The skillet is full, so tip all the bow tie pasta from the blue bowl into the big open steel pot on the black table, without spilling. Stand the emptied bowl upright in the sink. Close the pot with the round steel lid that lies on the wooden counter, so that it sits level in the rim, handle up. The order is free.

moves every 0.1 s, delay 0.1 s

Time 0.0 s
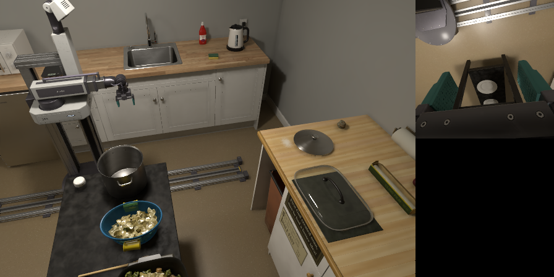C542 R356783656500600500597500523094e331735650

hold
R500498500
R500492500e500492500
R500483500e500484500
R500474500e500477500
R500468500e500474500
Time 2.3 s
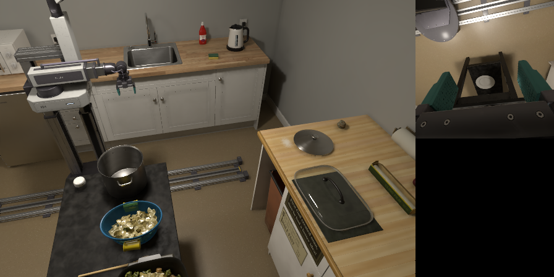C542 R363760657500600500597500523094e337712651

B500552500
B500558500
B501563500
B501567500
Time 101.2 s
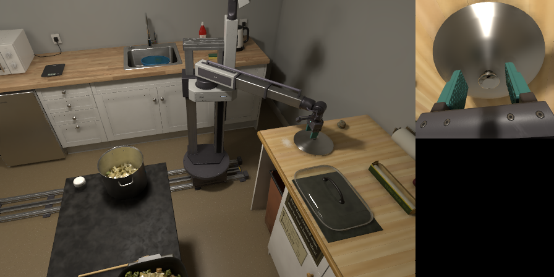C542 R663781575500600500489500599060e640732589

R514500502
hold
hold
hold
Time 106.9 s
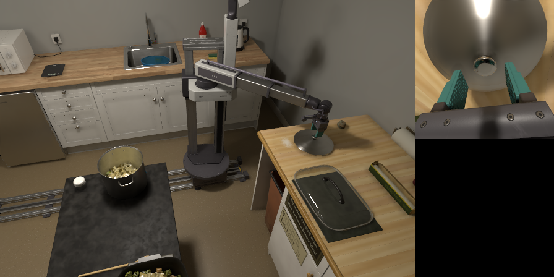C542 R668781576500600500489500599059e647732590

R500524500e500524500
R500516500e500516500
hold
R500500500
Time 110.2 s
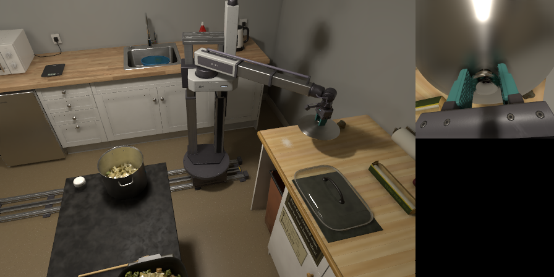C542 R668759576500600500489500599040e648710589

hold
hold
hold
R488500498500502500500
R475500495500504500500
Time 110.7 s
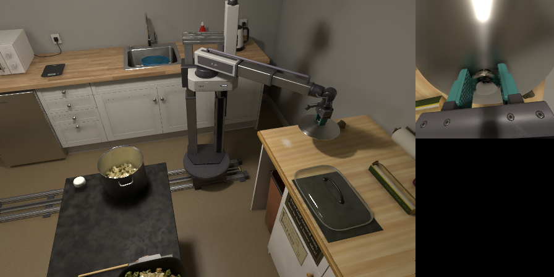C542 R668759576500600500489500599040e647710590

R458499491500507500500
R447499488500510500500
R440500486500511500500
R439500486500511500500
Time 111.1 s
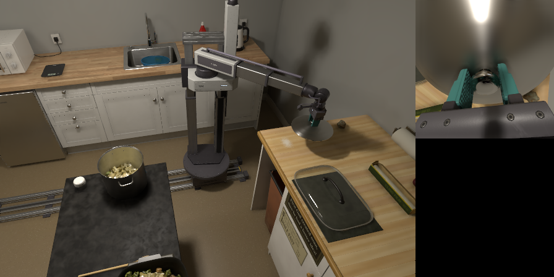C542 R655759573500600500497500600040e634710587

R440500487500511501500
R440500487500512501500
R440500486500512500500
R439500486500513500500
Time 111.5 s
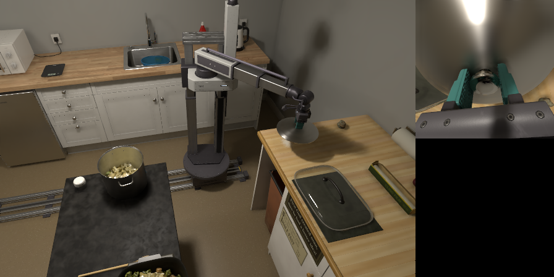C542 R631759567499600500513500599040e613710584

R439500486500513500500
R440500487500513501500
R440500486500513500500
R440500486500514500500
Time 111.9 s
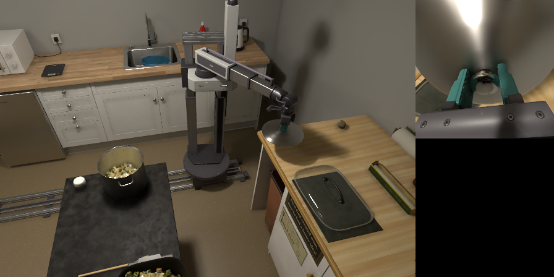C542 R608759561500600500530500595040e591710580

R440500486500514500500
R439500487500515501500
R439500487500515501500
R440500486499515501500
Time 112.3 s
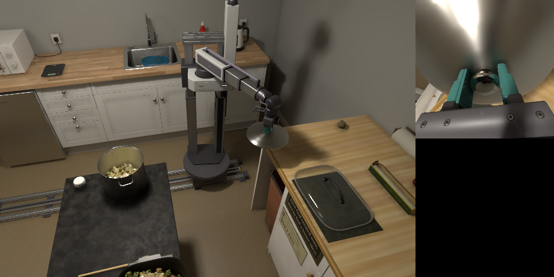C542 R585759556500600500547500588040e571710577

R440500486499515500500
R440500486500515500500
R440500487500515500500
R439500486500516501500
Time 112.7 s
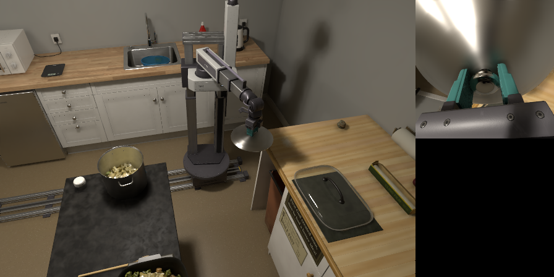C542 R561759550500600500564500577040e551710573

R440500486500516501500
R440500486500516501500
R440500486500516500500
R440500486500516500500
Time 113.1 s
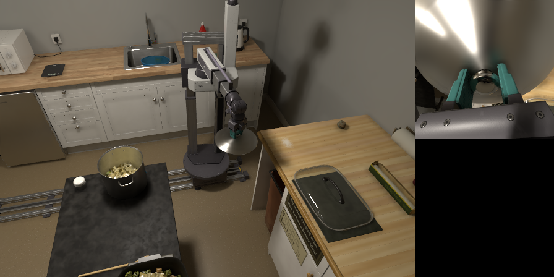C542 R538759545500600500579500561040e531710569

R439500486500516500500
R440500486500516501500
R440500486499516501500
R440500486499515501500
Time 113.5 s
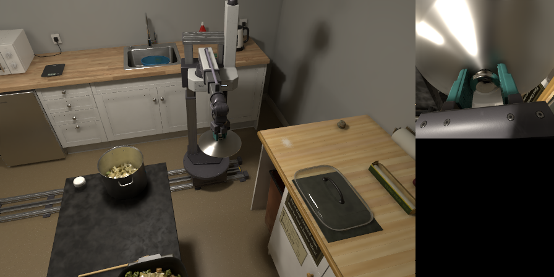C542 R515759539500600500590500543040e512710564

R440500486500515500500
R440500485500515500500
R440500485500515500500
R440500485500515501500
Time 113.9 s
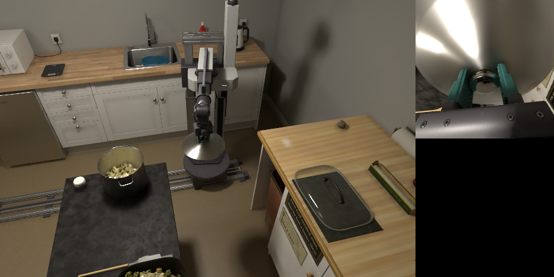C542 R491759534500600500597500523040e492710559

R440500486500515501500
R440500486500514501500
R439500486500514500500
R440500485500513500500
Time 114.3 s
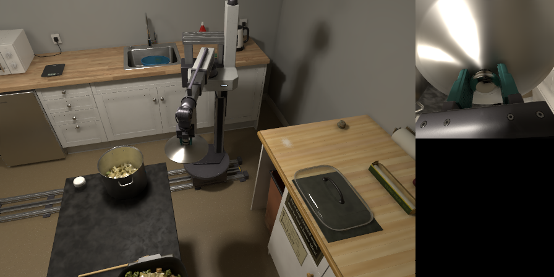C542 R468759528500600500600500503040e473710553

R440500485500513500500
R440500486500513501500
R439500486499513501500
R439500486499513500500
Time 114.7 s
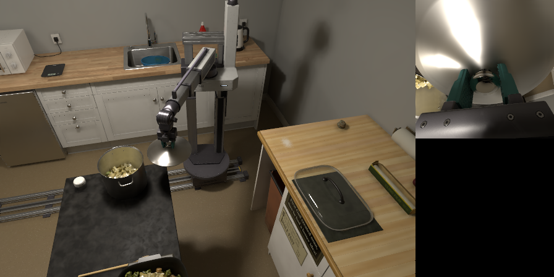C542 R445759523500600501599500486040e452710546

R440500486500512500500
R440500486500512500500
R440500486500511501500
R440500486500511501500
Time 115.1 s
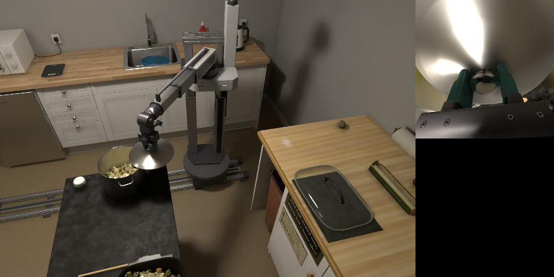C542 R421759517500600500595500469040e432710540

R440500486500510500500
R442500486500510500500
R448500488500509500500
R456500490500508501500
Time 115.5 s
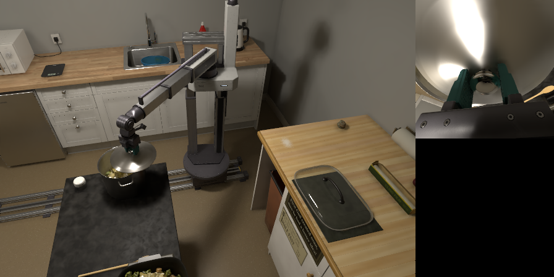C542 R398759511500600500590500456040e410710533

R467499493499506501500
R477499495499504500500
R488500497
R495500499
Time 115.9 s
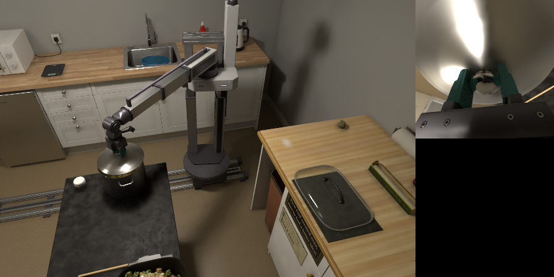C542 R384759508500600500585500448040e397710529

hold
hold
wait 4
R500501500
R500502500
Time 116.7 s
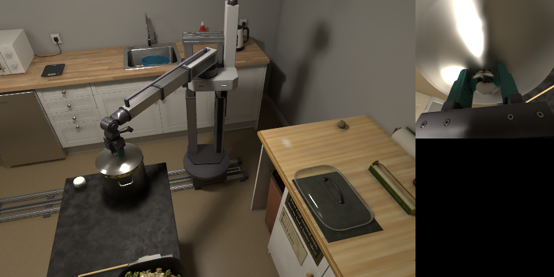C542 R383759508500600500585500448040e396710529

R500502500
R500502500
R500503500
R500504500
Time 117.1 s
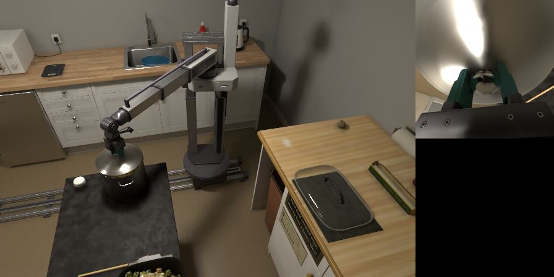C542 R383759508500600500585500448040e396711529

R500505500e501506500
R501505501e501506500
R501505501e501506500
R500505500e501506500
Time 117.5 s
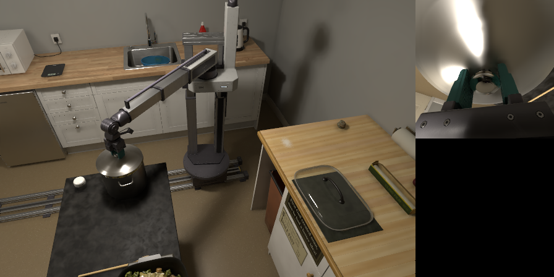C542 R383761508500600500585500448040e396712529

R500505500e500506499
R500505500e500507499
R500505500e500506500
R500505500e500507499
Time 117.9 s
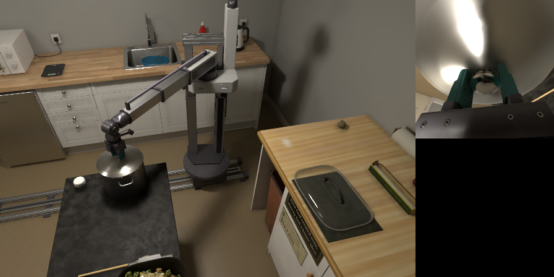C542 R383763508500600500585500448040e396714529

R500499500e500500500
Re500498501
hold
hold
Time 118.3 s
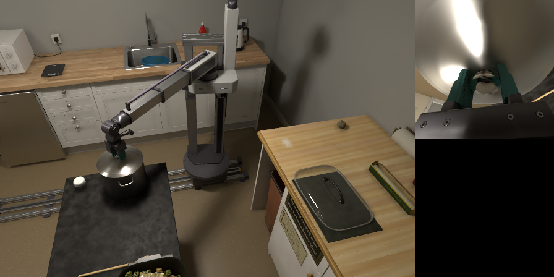C542 R383764508500600500585500448040e396715529

hold
R500501500500500500520
hold
R500500500
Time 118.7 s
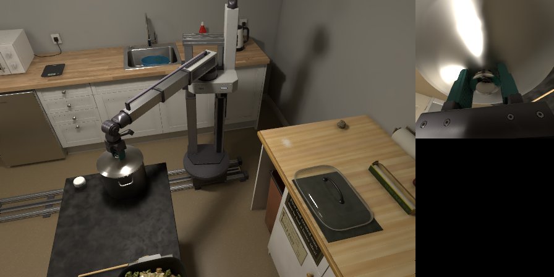C542 R383764508500600500585500448040e396715529

hold
hold
hold
hold
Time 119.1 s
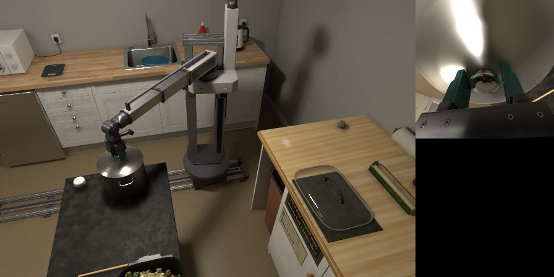C542 R383764508500600500585500448053e396715529

hold
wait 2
R500498500
R500493500e501493500
R500484500e501485500
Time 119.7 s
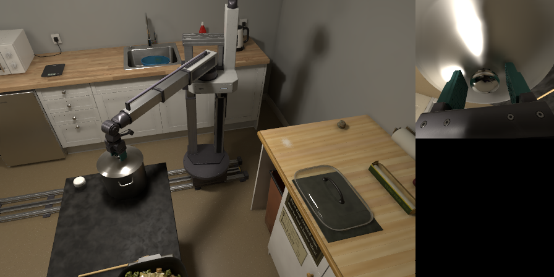C542 R383763508500600500585500448060e396715529

R500477500e500478500
R500474500e500475500
R500479500e500479500
R500487500e500487500
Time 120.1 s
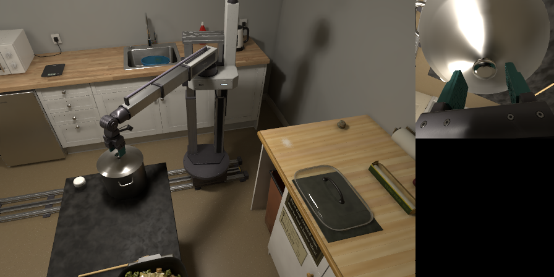C542 R383755508500600500585500448060e396707529

hold
hold
hold
R511501518
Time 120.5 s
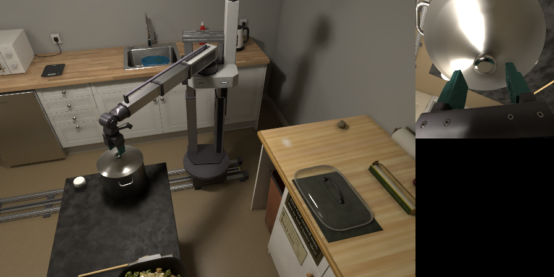C542 R383753508500600500585500448060e396704529

R522500535
R529500547
R528499545
R524500537
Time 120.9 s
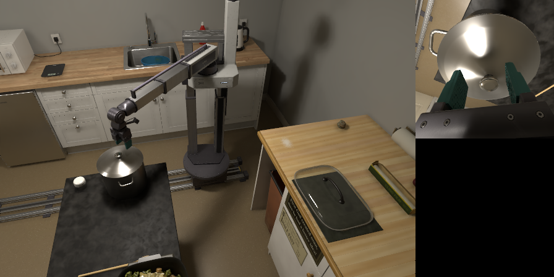C542 R391753521500600499585500448060e403704540

R518500528501500500500
R510500516
hold
hold
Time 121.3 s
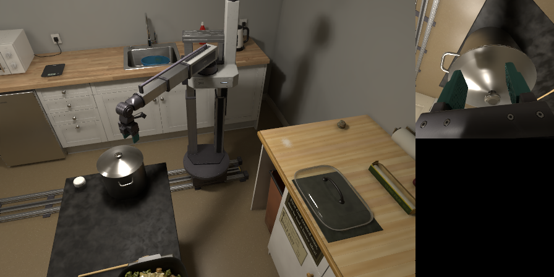C542 R397753530500600500585500448060e410704551

hold
hold
hold
hold
